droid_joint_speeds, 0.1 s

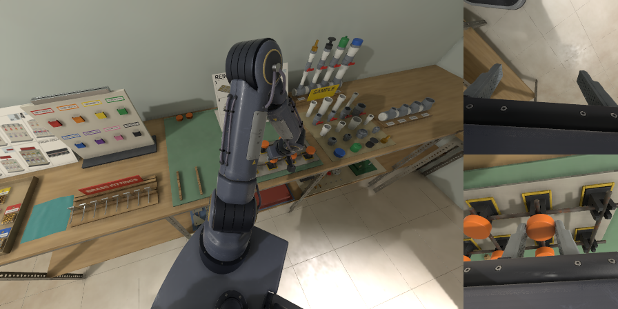R joints 66 18 -49 122 70 37 -117, 8 -557 89, 19 -24 -95, 78 63 -1, 40. L joints 14 -5 -4 113 -21 66 -11, 315 363 263, 0 0 -100, 0 100 0, 110. Torso joints 522. Base. Head -66 54. Camera 0 -67 745, 24 -53 -81, -91 -41 0

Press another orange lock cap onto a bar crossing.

[0.00, 0.00, 0.00, 0.00, 0.00, 0.00, 0.00, 0.72, 0.00, 0.00, 0.00, 0.00, 0.00, 0.00, 0.00, 0.00, 0.000, 0.000, 0.000, 0.00, 0.00, 0.00]
